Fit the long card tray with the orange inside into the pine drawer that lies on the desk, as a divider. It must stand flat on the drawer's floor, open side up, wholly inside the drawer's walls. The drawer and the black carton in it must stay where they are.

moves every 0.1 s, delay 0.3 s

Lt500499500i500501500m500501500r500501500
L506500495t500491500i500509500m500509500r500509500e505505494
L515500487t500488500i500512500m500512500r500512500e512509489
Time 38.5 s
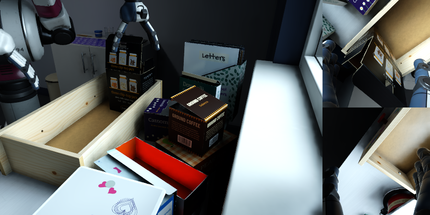C527 R395560402500600500592500538126t500425645i523574647m500574647r477574647e316488402 L477548467500600500408500462126t500576645i523426647m500426647r477426647e400472458

L523503476500499500500t500489500i500511500m500511500r500511500
L527506467500497500500t500492500i500511500m500511500r500511500
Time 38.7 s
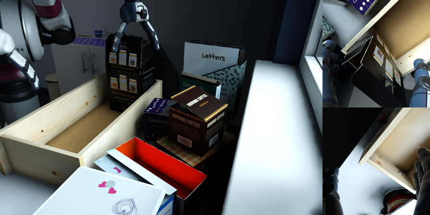C527 R395560403500600500592500538126t500425645i523574647m500574647r477574647e316488402 L478548466500600500408500462126t500573645i523429647m500429647r477429647e401472457

L522510460500494500500t500493500i500511500m500511500r500511500
L513515455499491500500t500494500i500511500m500511500r500511500
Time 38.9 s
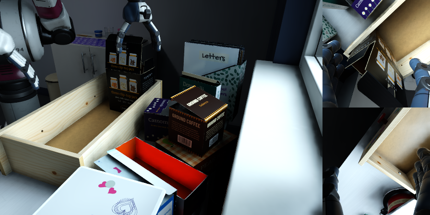C527 R395560402500600500592500538126t500425645i523574647m500574647r477574647e316488402 L483549461500600500408500461109t500565645i523438647m500438647r477438647e405475454

L504520453499490500500t500494500i500511500m500511500r500511500
L498522454499490499500t500493499i500511500m500511500r500511500e497523478
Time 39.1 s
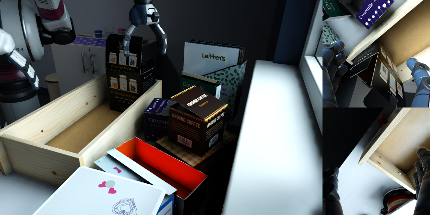C527 R395560403500600500592500538126t500425645i523574647m500574647r477574647e316488402 L489551451500600501410500456096t500560646i523446647m500446647r477446647e410478451

L494523454499490499500t500492499i500511500m500511500r500511500e494524478
L493523454499490500500t500491500i500511500m500511500r500511500e496524480
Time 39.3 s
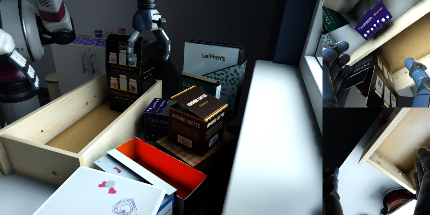C527 R395560402500600500592500538126t500425645i523574647m500574647r477574647e316488402 L489554444499600501413500451089t500558646i523451647m500451647r477451647e411482447

L494525455500490500500t500490500i500512500m500512500r500512500
L495527456500490500500t500490500i500512500m500512500r500512500
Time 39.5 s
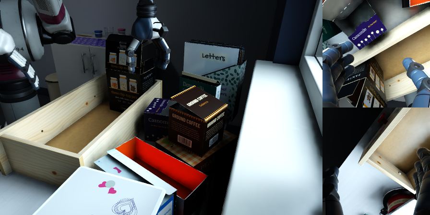C527 R395560402500600500592500538126t500425645i523574647m500574647r477574647e317488402 L489559434500600501417500445078t500553645i523458647m500458647r477458647e411488442

L494527457499490500500t500490500i500512500m500512500r500512500
L494529460499490500500t500490500i500507500m500507500r500507500
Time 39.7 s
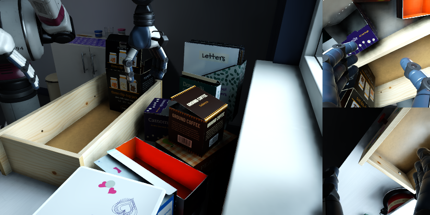C527 R395560403500600500592500538126t500425645i523574647m500574647r477574647e317488402 L487564424500600501421500439067t500549645i523464647m500464647r477464647e411493438

L495531465499491499500t500488500i500506500m500506500r500506500
L496533471499492499500t500488500i500504500m500504500r500504500
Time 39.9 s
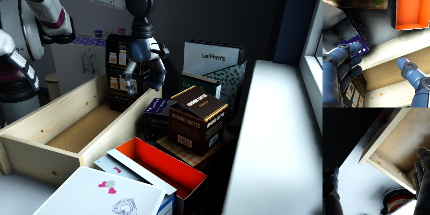C527 R395560402500600500592500538126t500425645i523574647m500574647r477574647e316488402 L486570415499600501425500433054t500543645i523471647m500471647r477471647e411498435

L497530479499494500500t500487500
L499526486499496500500t500497499i500503499m500503499r500503499e503518493
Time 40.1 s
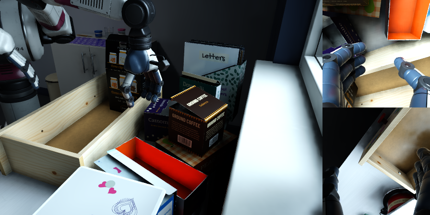C527 R395560402500600500592500538126t500425645i523574647m500574647r477574647e316488402 L485579406500600501431501427042t500535645i523476647m500476647r477476647e412503433

L499522492t500490497i500506498m500506498r500506498e501515494
L499517496t500496499i500502500m500502500r500502500
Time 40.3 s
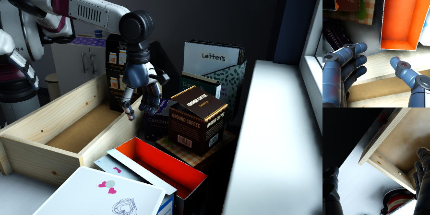C527 R395560402500600500592500538126t500425645i523574647m500574647r477574647e317488402 L485583403500600501434500425035t500530646i523477647m500477647r477477647e413507431

L500510499t500490497i500504499m500504499r500504499
L500504500t500499501i500497501m500497501r500497501
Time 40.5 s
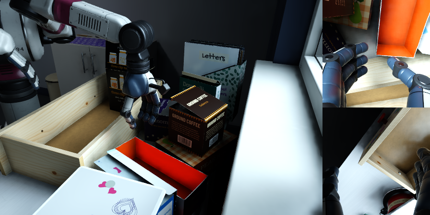C527 R395560402500600500592500538126t500425645i523574647m500574647r477574647e317488402 L485588401500600501435500424030t500527645i523480646m500480646r477480646e413511430

hold
hold
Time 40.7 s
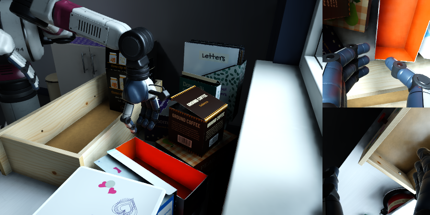C527 R395560402500600500592500538126t500425645i523574647m500574647r477574647e316488402 L485591400500600500435500424024t500523644i523481646m500481646r477481646e414512429

Li500499500m500499500r500499500
L500502500t500496500i500505500m500505500r500505500
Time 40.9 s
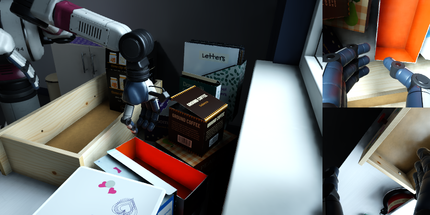C527 R395560402500600500592500538126t500425645i523574647m500574647r477574647e316488402 L485591400500600500435500424025t500522644i523480646m500480646r477480646e414512429

L500512501
L501522501t500495500i500505500m500505500r500505500
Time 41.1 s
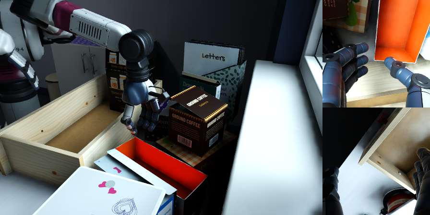C527 R395560402500600500592500538126t500425645i523574647m500574647r477574647e317488402 L485591400500600500435500424027t500523645i523479647m500479647r477479647e414512429

L502526500t500496500i500505500m500505500r500505500
L501526500500501500500t500496500i500505500m500505500r500505500
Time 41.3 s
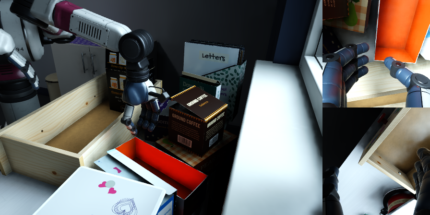C527 R395560403500600500592500538126t500425645i523574647m500574647r477574647e316488402 L485593400500600500435500424022t500521645i523482647m500482647r477482647e414513429

L500523500t500496500i500505500m500505500r500505500
L500520501t500496500i500505500m500505500r500505500
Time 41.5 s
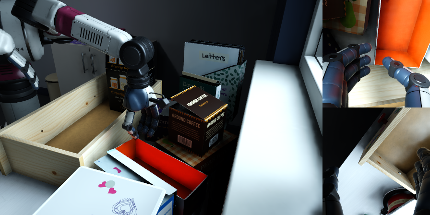C527 R395560402500600500592500538126t500425645i523574647m500574647r477574647e317488402 L485598401500600500435500424017t500519645i523484647m500484647r477484647e415515428

L500515500t500496500i500505500m500505500r500505500
L500510500t500496500i500505500m500505500r500505500
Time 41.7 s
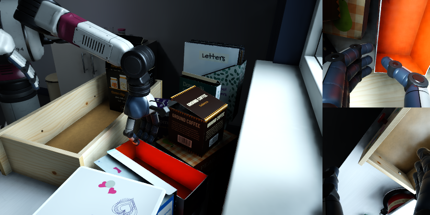C527 R395560402500600500592500538126t500425645i523574647m500574647r477574647e317488402 L485604401500600500434500425010t500516645i523488647m500488647r477488647e416518428

L500505500t500496500i500505500m500505500r500505500
Lt500496500i500504500m500504500r500504500
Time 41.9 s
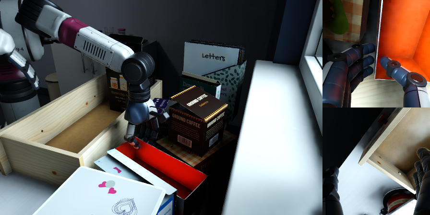C527 R395560402500600500592500538126t500425645i523574647m500574647r477574647e317488402 L485607401500600500434500425007t500514645i523490647m500490647r477490647e416519428

Lt500496501
Lt500495498i500503498m500503498r500503498
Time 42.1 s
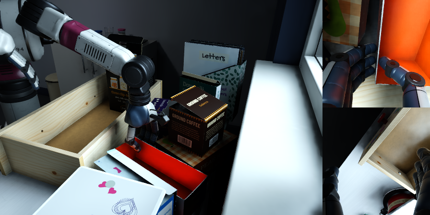C527 R395560402500600500592500538126t500425645i523574647m500574647r477574647e316488402 L485608401500600500434500425002t500512645i523493647m500493647r477493647e417520428

Lt500487493i500507496m500507496r500507496
Lt500480488i500512494m500511494r500511494
Lt500479488m500512495r500511495
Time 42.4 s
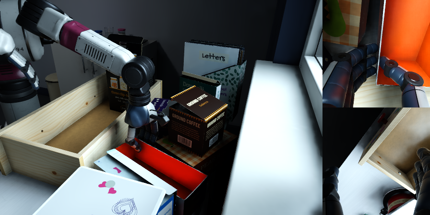C527 R395560402500600500592500538126t500425645i523574647m500574647r477574647e317488402 L485608401500600500434500425000t500511646i523494647m500494647r477494647e417520428

Li500512495m500512495r500512495
hold
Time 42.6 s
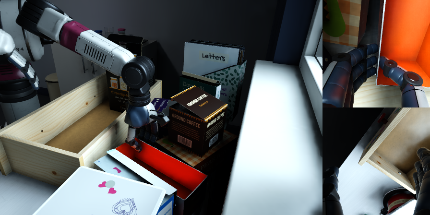C527 R395560402500600500592500538126t500425645i523574647m500574647r477574647e317488402 L485608401500600500434500425000t500510644i523495646m500495646r477495646e417520428

R500496500e499493506 L500496500r500511495
R499489501499500500500e501480517 L500487500499500500500e505480510
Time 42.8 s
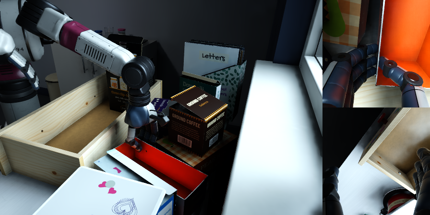C527 R395560402500600500592500538126t500425645i523574647m500574647r477574647e317488402 L485608401500600500434500425000t500510644i523495646m500495646r477495646e417520428

R499479503498500499500e501469528 L500477500498500499500e511466519
R499472504e502465531 L500470500e513463524
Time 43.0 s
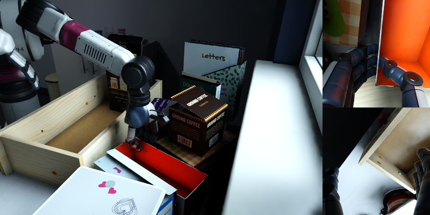C527 R395560402500600500592500538126t500425645i523574647m500574647r477574647e317487403 L485608401500600500434500425000t500510644i523495646m500495646r477496646e417520428

R499470502e504467530 L499468501499500500500e513467524
R500476499e505474525 L500475500e511475521
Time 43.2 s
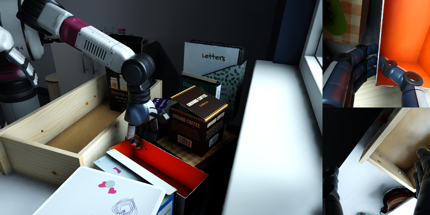C527 R395555403500600498592500538126t500425645i523574647m500574647r477574647e316481409 L485603400500600499434499425000t500510644i523495647m500495646r477496646e419512431

R501480499500500500500e504479520 L500480500e509481518
R500482500e504481517 L500482500e508485516
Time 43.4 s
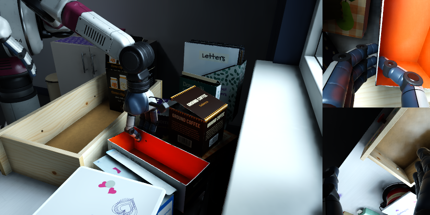C527 R394548403501600498592500538126t500425645i523574647m500574647r477574647e317473415 L485595401501600498434499425000t500510644i523495647m500495646r477496646e421505437

R500481500e504481516 L500481499e508485516
R500481500e504482514 L500482500e508487515
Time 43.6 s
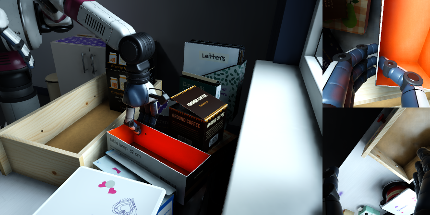C527 R395544403501600498592500538126t500425645i523574647m500574647r477574647e318469420 L485591401500600498434499425000t500510644i523495647m500495646r477496646e423501440

R500482499e505483514 L500483500e508488514
R500483498501500500500e505484513 L500484500e508489513
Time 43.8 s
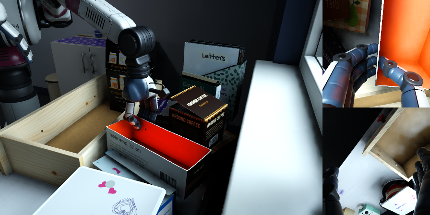C527 R394540403501600498592500538126t500425645i523574647m500574647r477574647e319465423 L485587401500600498434499425000t500510644i523495647m500495646r477496646e425498444

R501484499e506485512 L500484500500500500500e509491513
R501485499e507484512 L500486500e510493513
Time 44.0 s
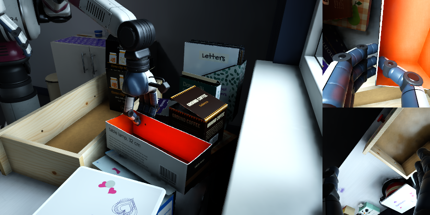C527 R394536403501600498592500538126t500425645i523574647m500574647r477574647e319461426 L485583401500600498434499425000t500510644i523495647m500495646r477496646e426496447

R500490499501500501500e507486510 L500491500501500500500e510497511
R500497499e506493506 L500498500e508500506
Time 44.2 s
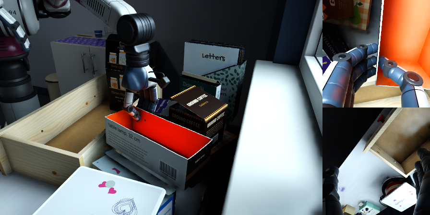C527 R395532403501600499592500538126t500425645i523574647m500574647r477574647e321458429 L485580401500600499434499425000t500510644i523495647m500495646r477496646e428494450

R501502498e503499503 Le505501503
L500502499
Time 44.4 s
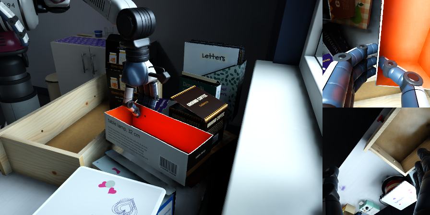C527 R395529403500600500592500538126t500425645i523574647m500574647r477574647e322455431 L485577401500600500434500425000t500510644i523495647m500495646r477496646e430493452

hold
hold
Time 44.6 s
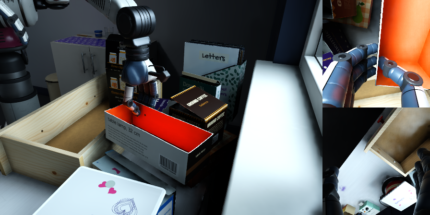C527 R395531402500600500592500538126t500425645i523574647m500574647r477574647e323455431 L485579401500600500434500425000t500510644i523495647m500495646r477496646e431494453

hold
L499488502500502500500
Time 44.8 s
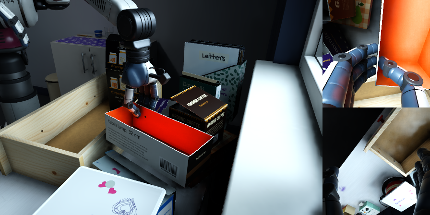C527 R395530402500600500592500538126t500425645i523574647m500574647r477574647e323455431 L485578401500600500434500425000t500510644i523495647m500495646r477496646e431493453

L496476505500505500500
L492473510500511499500
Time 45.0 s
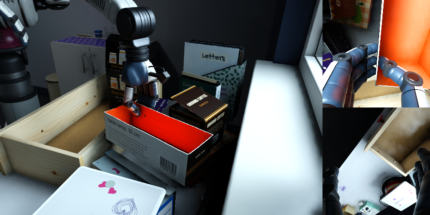C527 R395530402500600500592500538126t500425645i523574647m500574647r477574647e323455431 L485578401500600500434500425000t500510644i523495647m500495646r477496646e431493453

R499499501 L489480515501516499500
L487488519501518499500
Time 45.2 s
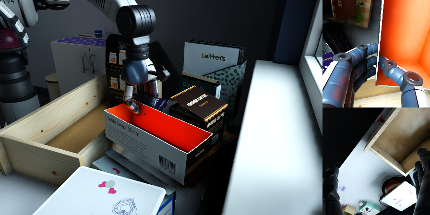C527 R395530402500600500592500538126t500425645i523574647m500574647r477574647e323454431 L484574402500600500432500427000t500510644i523495647m500495646r477496646e430488453

L486493521501518499500i500513494
L485495522501519499500
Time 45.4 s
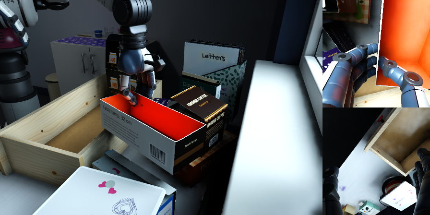C527 R395530402500600500592500538126t500425645i523574647m500574647r477574647e323454431 L481569406501600500422501438000t500510644i523495647m500495646r477496646e427481454

L484497522501519499500
L484499522501519498500
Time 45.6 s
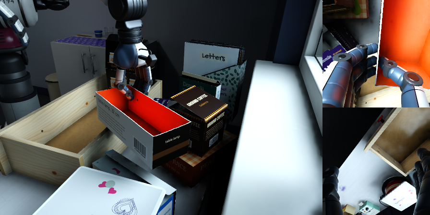C527 R395530402500600500592500538126t500425645i523574647m500574647r477574647e323454431 L479568409502600500416502446000t500510644i523495647m500495646r477496646e424475455

L484500522501518498500
L484499522501518499500
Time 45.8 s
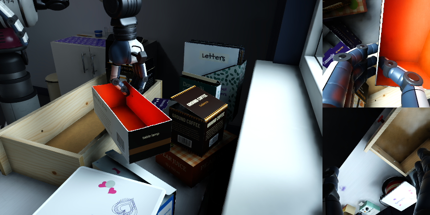C527 R395530402500600500592500538126t500425645i523574647m500574647r477574647e323454431 L476567414503600501409503458000t500510644i523495647m500495646r477496646e421469457

L484499522501519499500
L485500522500519499500
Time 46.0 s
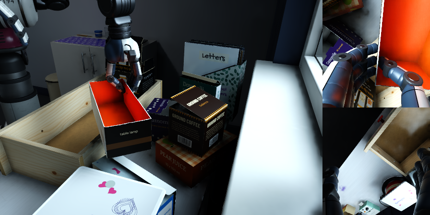C527 R395530402500600500592500538126t500425645i523574647m500574647r477574647e323454431 L472567418505600501404505471000t500510644i523495647m500495646r477496646e419464459

L484500522500518499500
L484500523500518499500
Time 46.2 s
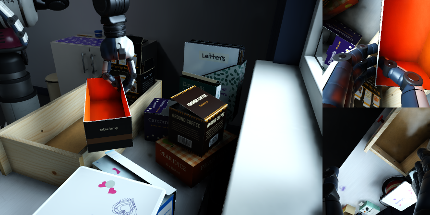C527 R395530402500600500592500538126t500425645i523574647m500574647r477574647e323454431 L469567423505600501401506485000t500510644i523495647m500495646r477496646e418459462

L485500523500518499500
L485503522500518499500
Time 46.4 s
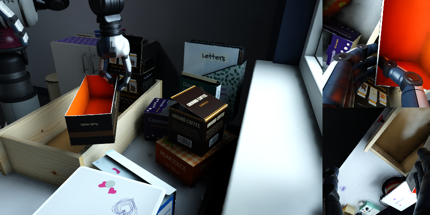C527 R395530402500600500592500538126t500425645i523574647m500574647r477574647e323454431 L465567427506600500400506498000t500510644i523495647m500495646r477496646e417455465

L486508521500518499500
L486517519500517499500
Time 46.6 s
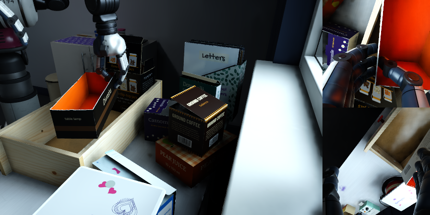C527 R395530402500600500592500538126t500425645i523574647m500574647r477574647e323454431 L462567432507600499401507511000t500510644i523495647m500495646r477496646e416451469

L488527518500515500500
L491538513501509500500
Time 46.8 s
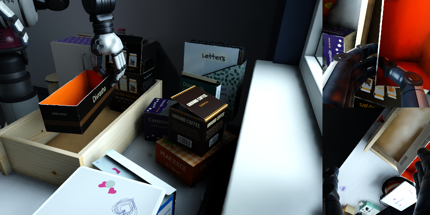C527 R395530402500600500592500538126t500425645i523574647m500574647r477574647e323454431 L459569437508600497403509525000t500510644i523495647m500495646r477496646e417449471

L495544507
L498542502500500500500
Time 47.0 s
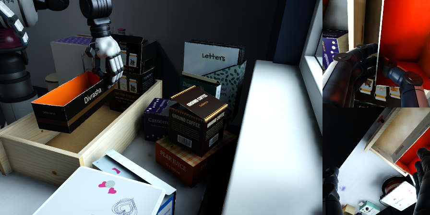C527 R395530402500600500592500538126t500425645i523574647m500574647r477574647e323454431 L456574440508600497407509535000t500510644i523495647m500495646r477496646e420450472

L500534501
L500520501
